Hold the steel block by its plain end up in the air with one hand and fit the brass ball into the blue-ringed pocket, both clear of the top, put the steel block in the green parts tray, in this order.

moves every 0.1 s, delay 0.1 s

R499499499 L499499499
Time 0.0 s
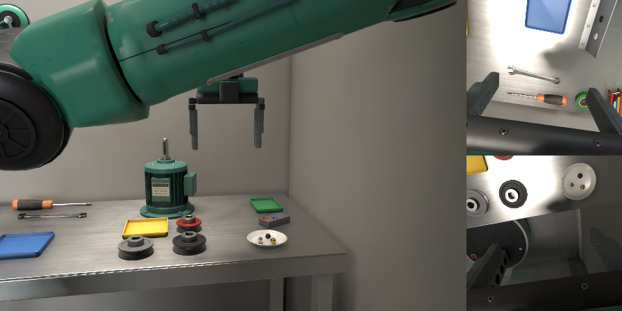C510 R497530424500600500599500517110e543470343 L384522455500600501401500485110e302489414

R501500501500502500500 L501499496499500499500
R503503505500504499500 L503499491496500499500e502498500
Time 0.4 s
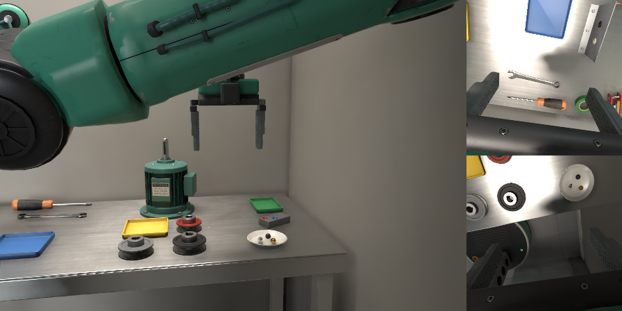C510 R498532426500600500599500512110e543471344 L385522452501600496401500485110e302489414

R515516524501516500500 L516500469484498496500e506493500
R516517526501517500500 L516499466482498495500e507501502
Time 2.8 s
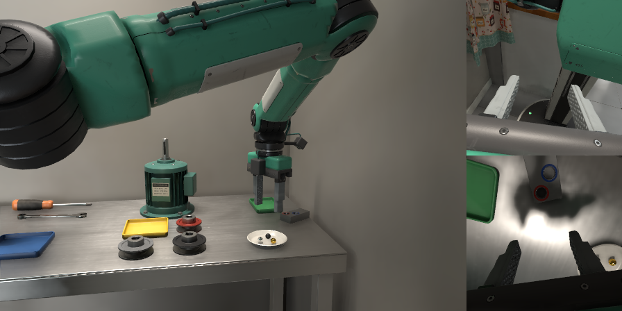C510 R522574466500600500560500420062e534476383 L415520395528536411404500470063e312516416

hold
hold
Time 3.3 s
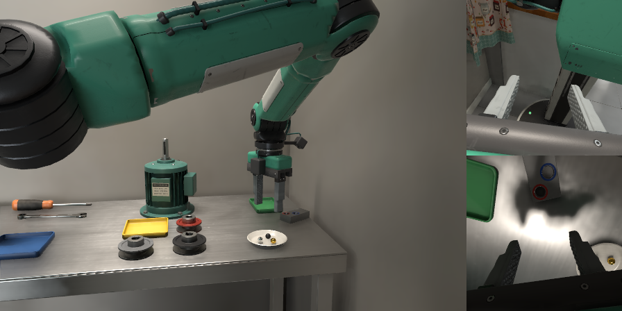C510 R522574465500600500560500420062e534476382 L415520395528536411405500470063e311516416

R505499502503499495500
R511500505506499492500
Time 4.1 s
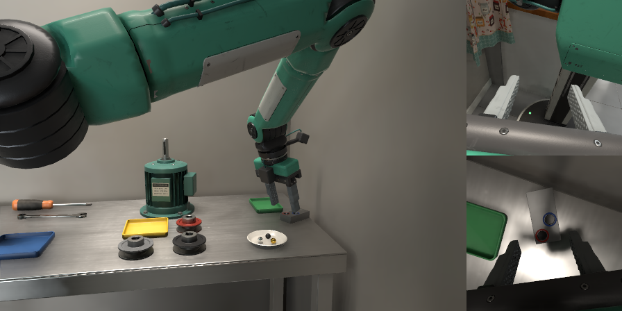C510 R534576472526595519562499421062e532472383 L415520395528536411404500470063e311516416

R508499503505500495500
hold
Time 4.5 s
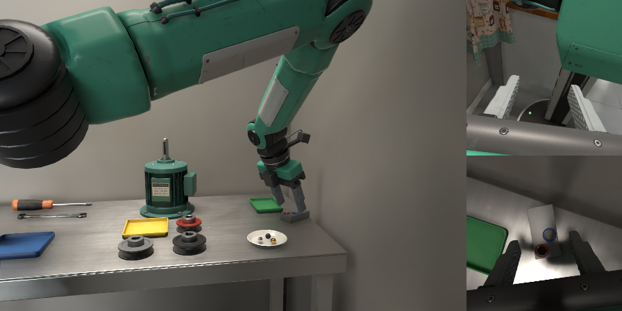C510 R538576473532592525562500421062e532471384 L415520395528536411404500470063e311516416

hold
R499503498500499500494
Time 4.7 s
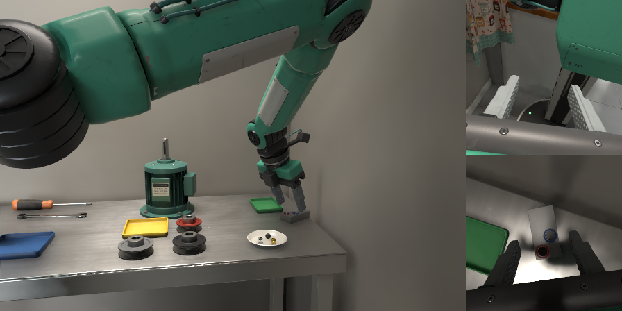C510 R538576473532591525562500421062e532471384 L415520395528536411404500470063e311516416

R500508498
R500512498
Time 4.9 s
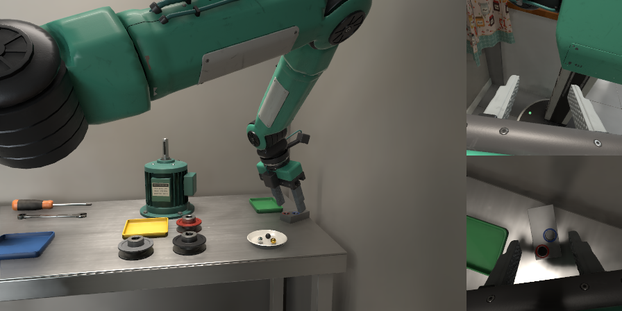C510 R538577473532591525563500422056e532472384 L415520394528536411404500470063e311516416

R500513499
R500510499
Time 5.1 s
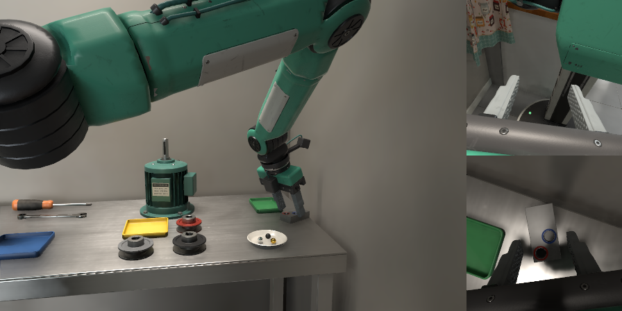C510 R538580473532591525563500422056e532473385 L415520395528536411404500470063e311516416

R500506498
R499502498
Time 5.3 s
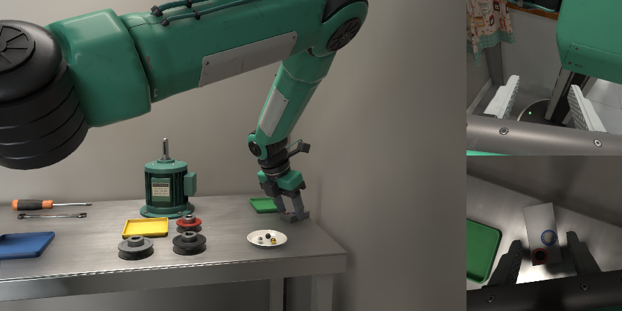C510 R538582473532591525563500422056e531474386 L415520395528536411404500470063e311516416

hold
hold
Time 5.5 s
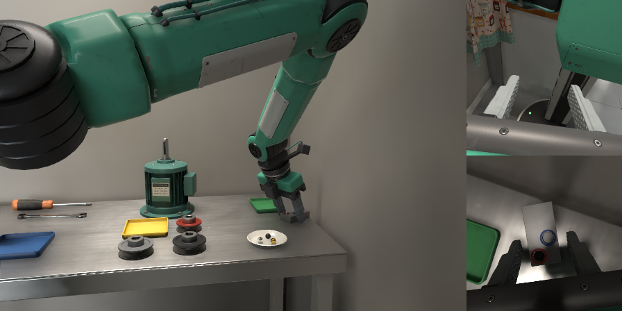C510 R538583473532591525563500422056e531474386 L415520394528536411404500470063e311516416

R499498499500500499460
R499498499500500499460
R499498498500500500460
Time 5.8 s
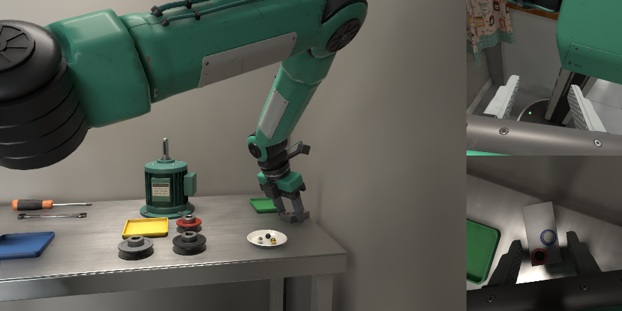C510 R538583473532591525563500422048e531474387 L415520394528536411404500470063e311516416

R499499498500500500490
R499499498500500500490
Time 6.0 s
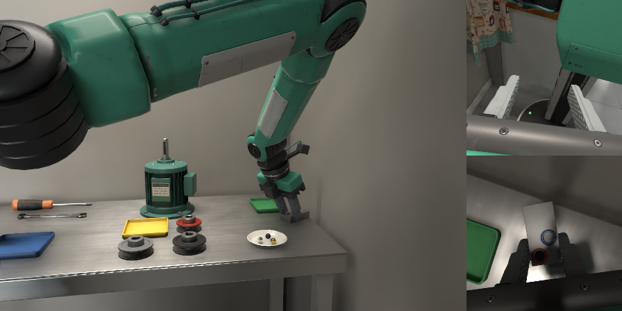C510 R538583473532591525563500422036e531474387 L415520395528536411404500470063e311516416

R499499499500500500490
hold
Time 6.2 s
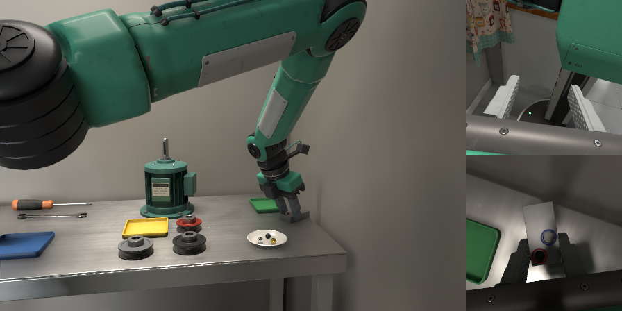C510 R538583473532591525563499422036e531474387 L415520394528536411404500470063e311516416

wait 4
R499496498 L501501501499499500500
R498491497500499501500 L503503503499497500500
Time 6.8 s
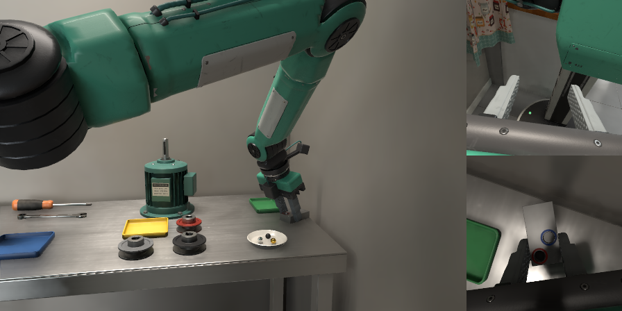C510 R538583473532591525562499422036e531474387 L415520395528536411405500470063e312516416

R495483496501498500500 L506505506500494499500
R493476495501495500500 L508506508500492498500
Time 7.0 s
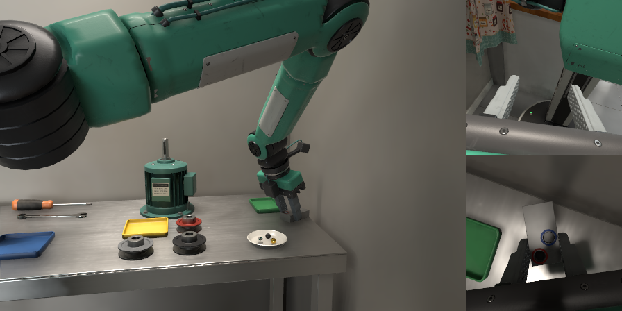C510 R537581473531592525563500423036e532474386 L416521396530535411405500468063e312517416

R492475495500489500500 L510507509499491498500
R493479496500484500500 L511508511499490498500
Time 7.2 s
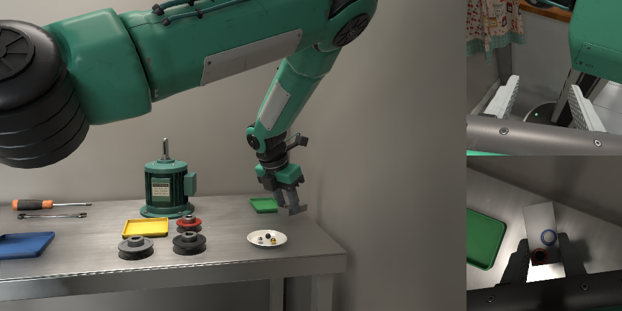C510 R536576472530591527567500426036e533472382 L418523398536534413408501462063e311518416

R493483496500482499500e507499485 L512509512499490499500
R492484496500481499500e507499484 L511508512499490499500
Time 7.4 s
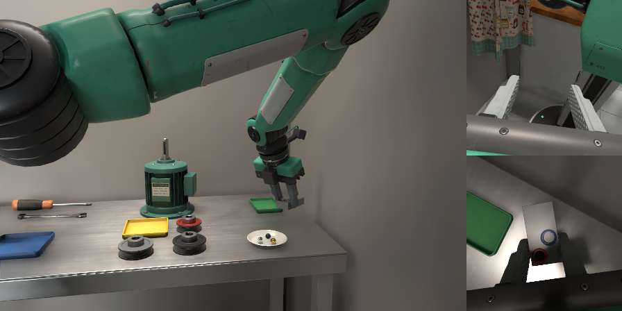C510 R534573472526592531576500435036e535472378 L421525401543533416411502455063e310520415

R491484495500481500500e508502483 L510508511499490498500
R490484494501482500500e507503485 L510508511499490498500
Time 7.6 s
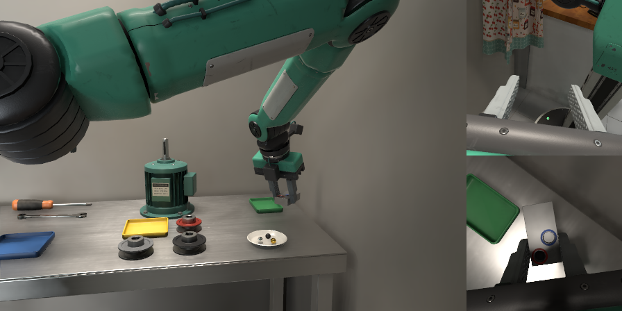C510 R533570471521592534585500447036e537472374 L424527404549532419414502449063e310521415

R490484493501482500500 L511508511499490498500
R489485493500481500500 L511508512499490498500
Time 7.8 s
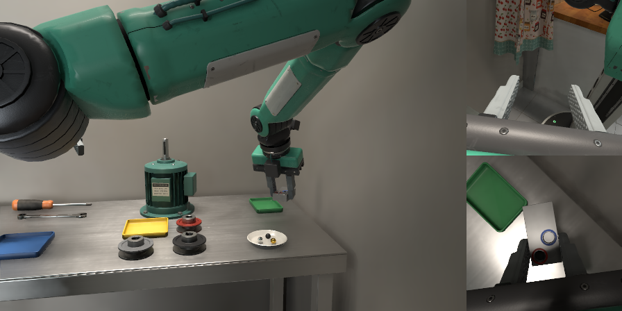C510 R530567470517591537591500459036e539473370 L426528406555530422418503443063e309523415

R488487493500481500500 L511508512499489498500
R487487492500481500500e504502489 L510508512499489498500
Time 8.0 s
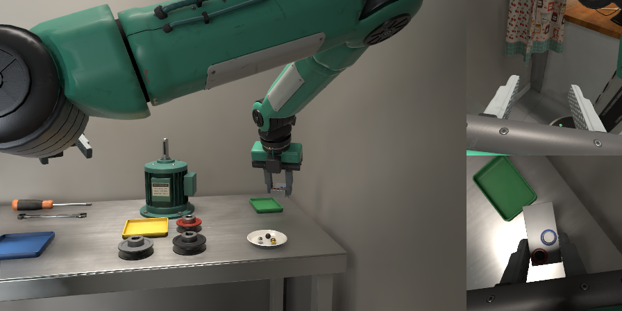C510 R528565469511591539596501472036e540473366 L429530409561529426423503437063e309525414

R487487491500481500500e503501490 L510509512499490499500
R487488491500481500500e504503489 L510508512499490499500
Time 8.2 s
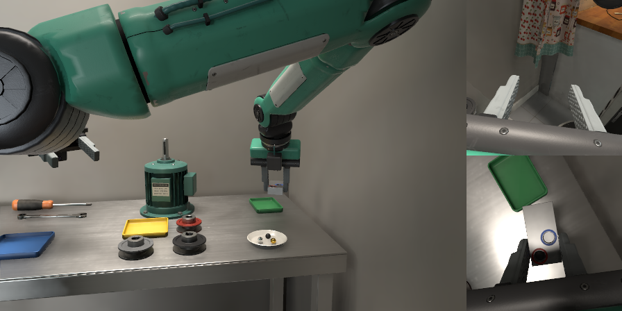C510 R525562468505591540599501486036e541474363 L432532412567527431428504431063e308527413

R486490490501481500500e504505491 L511508512499490498500
R486491490501481500500e504505491 L511508512499490498500
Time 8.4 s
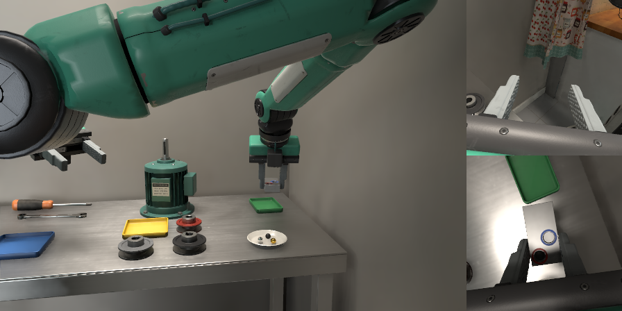C510 R523561466499591540600501500036e542474360 L434534415572526436433503426063e309529413

R485492490500481500500e503505493 L511508512499490498500
R485492489500481500500 L510508512499490498500
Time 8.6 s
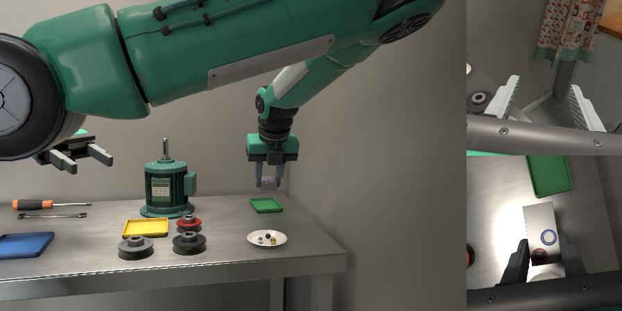C510 R520559464494591540599501514036e542474357 L437536418577525441439504421063e309531413

R485493489500482500500 L510508513499490498500
R485493489501482500500 L510508513499490499500
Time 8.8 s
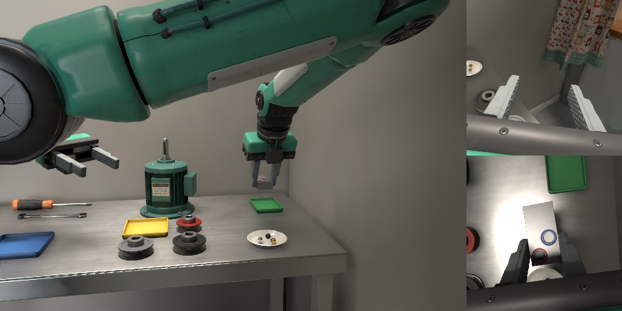C510 R517558462488591539596501528036e543474356 L439538420582523447445504417063e309533412

R485495489500481500500 L510508512499490499500e503504499
R485495489500481500500 L510508512499490498500e503505499
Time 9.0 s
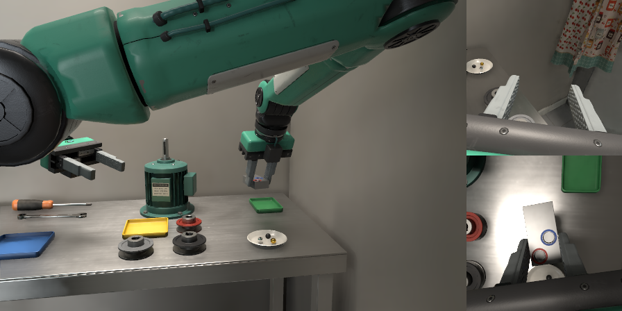C510 R513557460483591537591500541036e543475354 L442540423585522453451503413063e309534412

R485495489501481500500 L510508513499490498500
R484495488501481500500 L510508513499490498500
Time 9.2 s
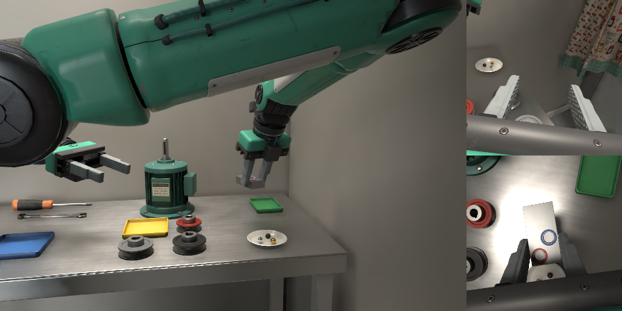C510 R510557459478591534585500553036e544477353 L444542426589520459457503410063e309535411

R485494488500481500500 L510508512499490498500
R485494488500481500500 L510508512499490498500
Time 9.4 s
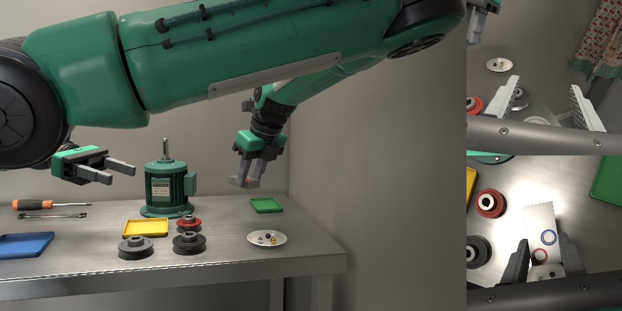C510 R507556456473591531576500565036e545478352 L447544429592518465464503407063e310537411

R485495488500481500500e502508502 L510508513499490499500
R485495488500481500500 L510508512499490499500
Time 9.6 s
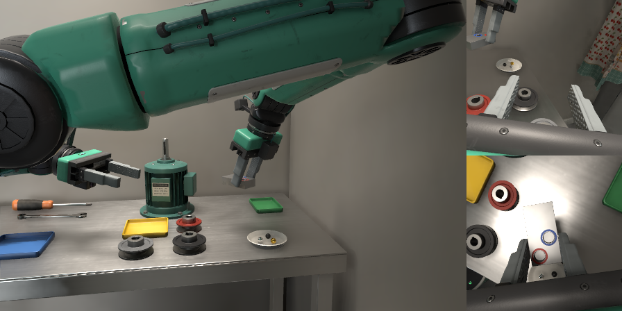C510 R504555454469591527566500575036e545480352 L449546432594517472471502404063e311539410

R485495488500482500500 L511507512499489498500
R485495488500482501500 L512507511499489498500
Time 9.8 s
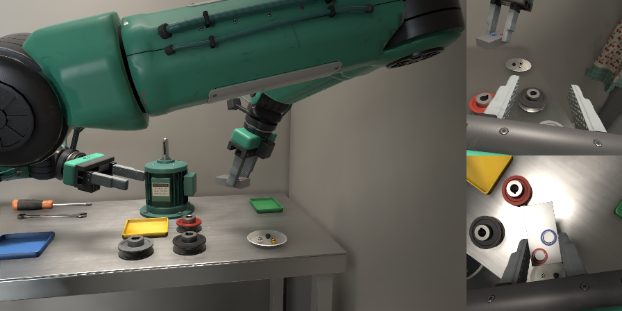C510 R501555452466591522555500584036e545481352 L451548435596516478478501402063e312540410

R486495487500481501500 L512506511499490498500
R486495487501481500500 L513505510499490499500
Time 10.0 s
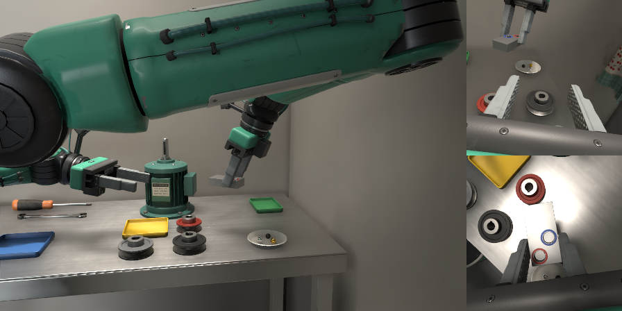C510 R498554450463591517543501590036e546483353 L454549438598514486486501401063e313541409

R486495488501481500500 L515505509500491499500
R486495488500481500500 L517503507500492499500
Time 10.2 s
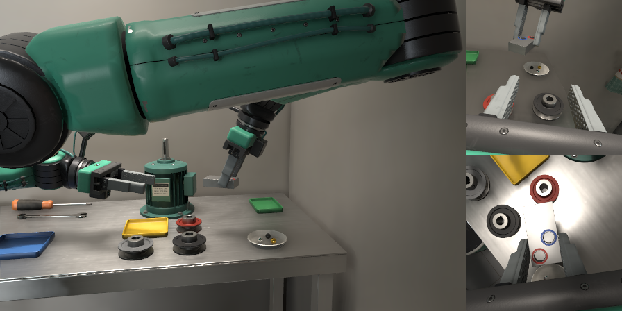C510 R495554447461591512530500595036e546485353 L458551440599514493493500400063e315542409

R487496488500482500500 L520503505499495499500
R488495489500484500500 L522501503
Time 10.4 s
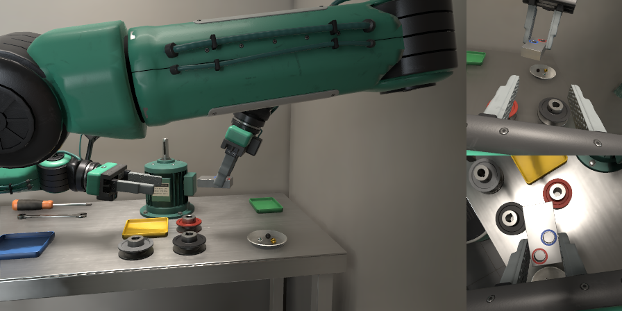C510 R492553445460591507516500599036e546489354 L462552442599513498498500400063e318542410

R489495490500488501500 L518500500
R491496491500493501500 L512499499
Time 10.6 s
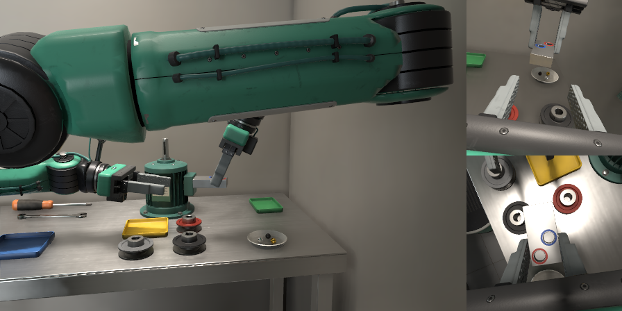C510 R490552443459591502505500600036e547492355 L467552442599512498498499400063e323543410

hold
R497497497
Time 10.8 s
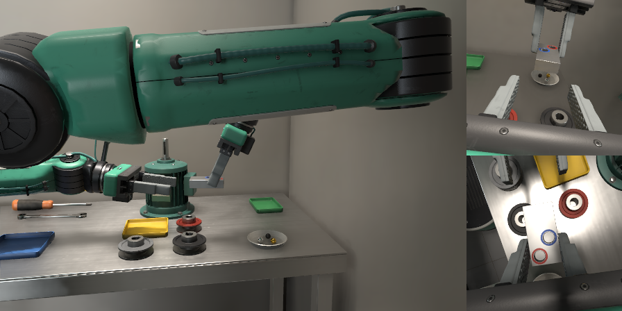C510 R488552442459591500501500600036e547493356 L469552442599512498498499400063e326543410

hold
hold
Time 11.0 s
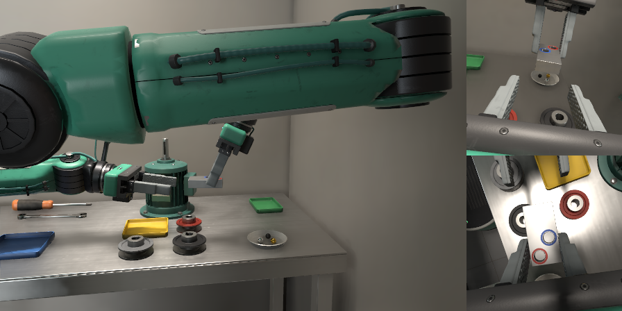C510 R488552442459591500501500600036e547493356 L469552442599512498498499400063e327543410

L504498498
L510497498501500500500
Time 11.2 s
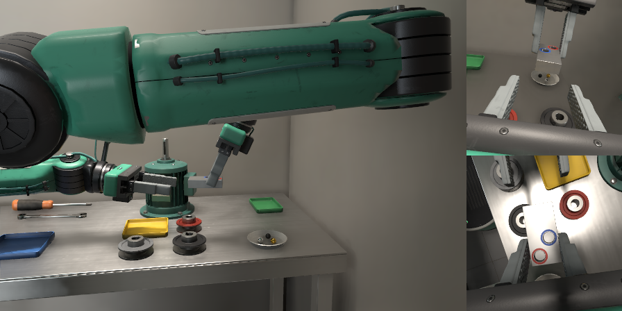C510 R488552442459591500501500600036e547493356 L469552442599512498499499400063e327543410

R500498498 L520495497
L526494497
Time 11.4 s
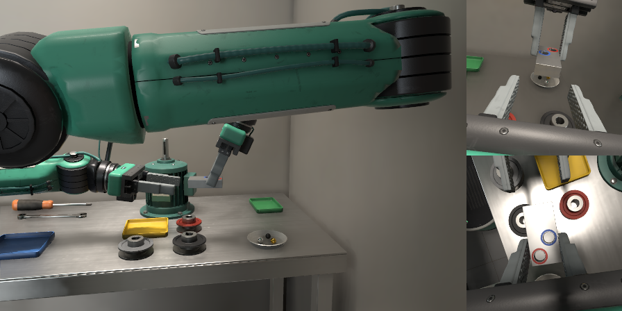C510 R488552442459591500501500600036e547493356 L472552442599512499499500400063e329543410

L526495497
L520496498
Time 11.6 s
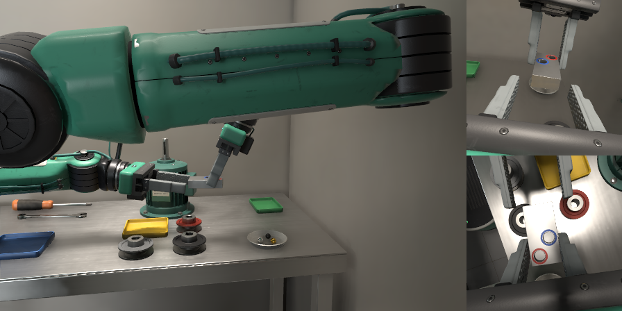C510 R488552442459591500501500600036e547493356 L478551442599512498498500400063e334542410

L512496498
L506497498
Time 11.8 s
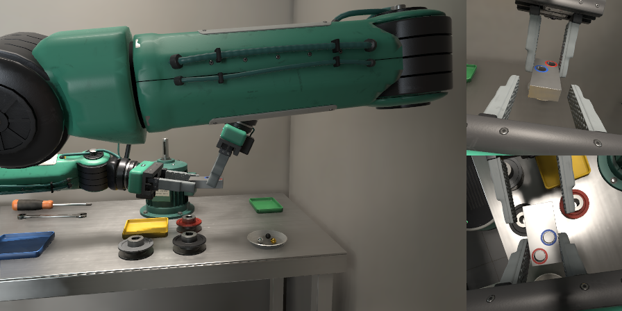C510 R488552442459591500501500600036e547493356 L482550441599512498498500400063e339541409

L502498498
hold
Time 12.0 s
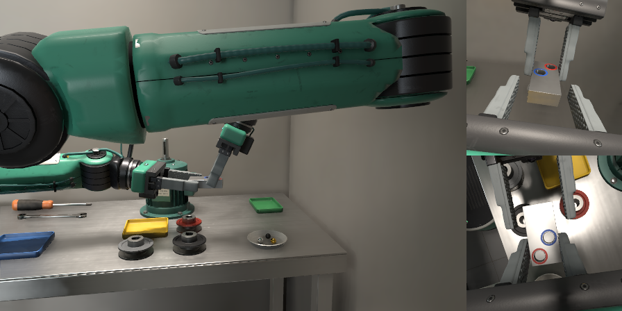C510 R488552442459591500501500600036e547493356 L483550441599512498498500400063e341541409

hold
L499499499500500500460
L499499499500500500460
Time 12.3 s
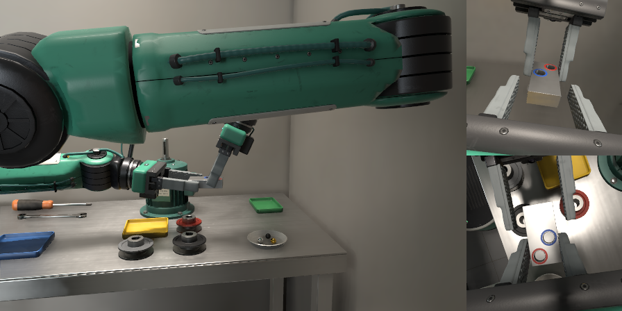C510 R488552442459591500501500600036e547493356 L483550441599512498498500400063e341541409

L499498499501500500460
L499498498501500500460
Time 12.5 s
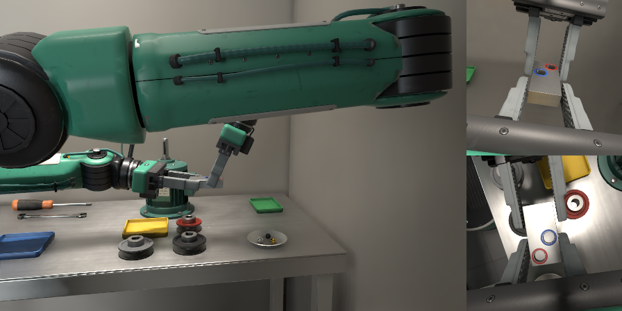C510 R488552442459591501501500600036e547493356 L483550441599513498498500400036e341541409

hold
hold
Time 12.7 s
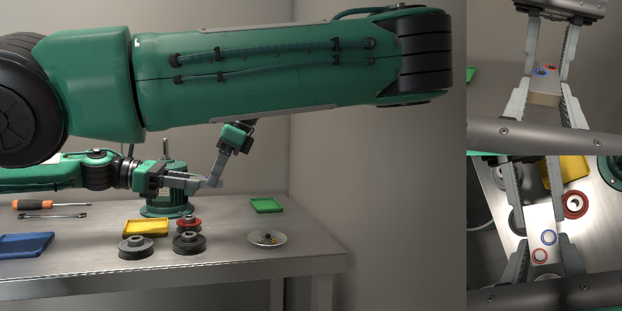C510 R488552442459591501501500600036e547493356 L483550441599513499499500400036e341541409

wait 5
R499499499500500500516
hold
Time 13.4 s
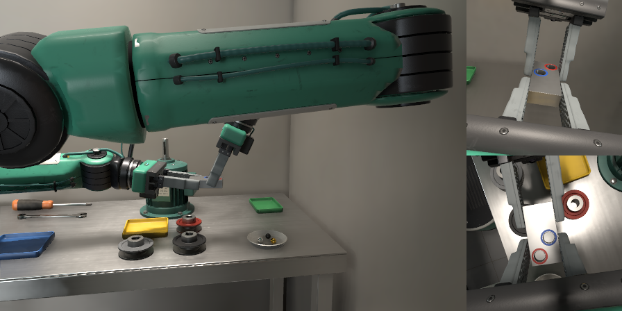C510 R488552442459591501501500600036e547493356 L483550441599513499499500400036e341541409

hold
L499497499500500499500
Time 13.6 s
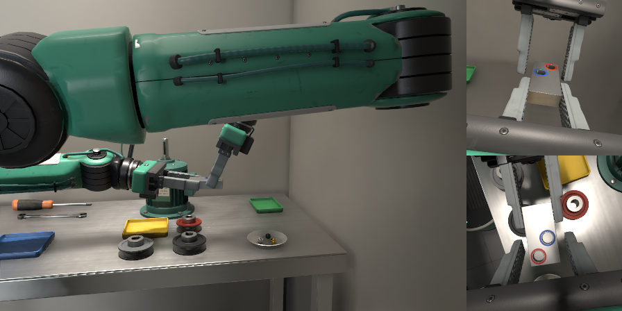C510 R488552442459591501501500600052e547493356 L483550441599513499498501400036e341540409

R502496498
R506491498
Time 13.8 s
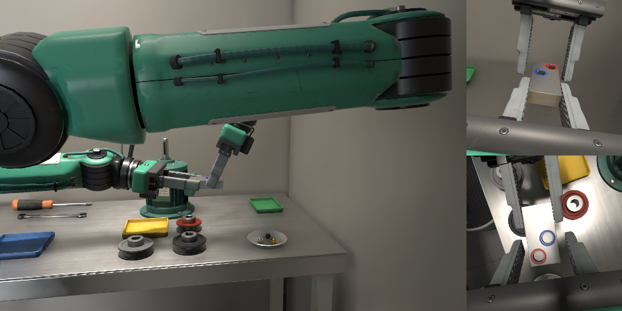C510 R488552442459591501501500600052e547493356 L483550441599513498498501400036e341541409

R514487497500502498500
R525485496500504496500
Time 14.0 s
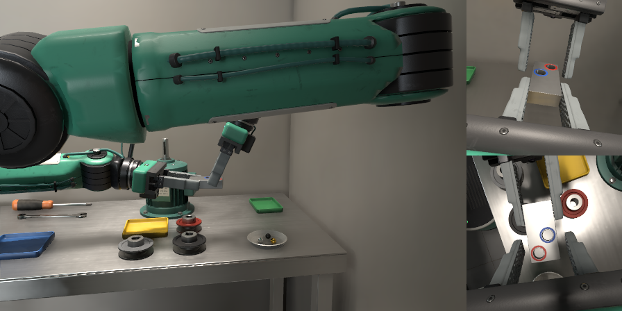C510 R489551442459591501501500600052e547492355 L483550441599513498498500400036e341541409

R532489494499507494500
R536497493499511492500e495467485
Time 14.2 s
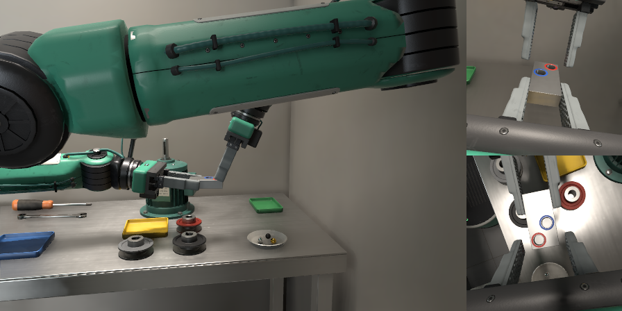C510 R494548442461592501504500600052e546486353 L483550441599513498498500400036e341541409

R536506492499513490500e494470488
R535512491499513489500e494476492
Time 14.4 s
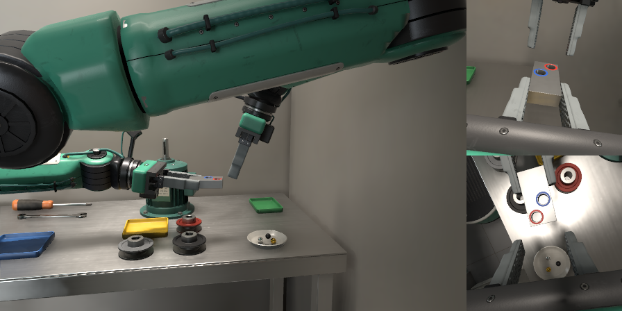C510 R502547440466594503511501599052e545478349 L483550441599513498498500400036e341541409

R531519492498513489476e495485498
R526525493498513490500e496491504
